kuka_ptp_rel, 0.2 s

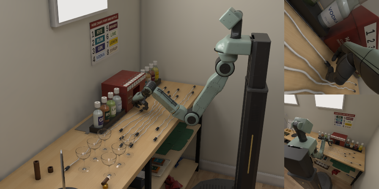R joints -1 21 110 -36 -100 1, 625 -117 27, -17 -40 -90, 91 -42 1, 13, tips 22 34 128, 23 79 130, 8 52 89, -14 48 80. Torso joints 516. Base. Camera 155 2368 1125, 17 -91 -37, -98 -19 0

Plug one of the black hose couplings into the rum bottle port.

PTP_REL {A1 0.07, A2 -0.80, A3 -1.73, A4 0.25, A5 2.08, A6 1.43}
GRIP(12.6)
SET_middle({middle_x 0.0, middle_y 0.0, middle_z 1.1})
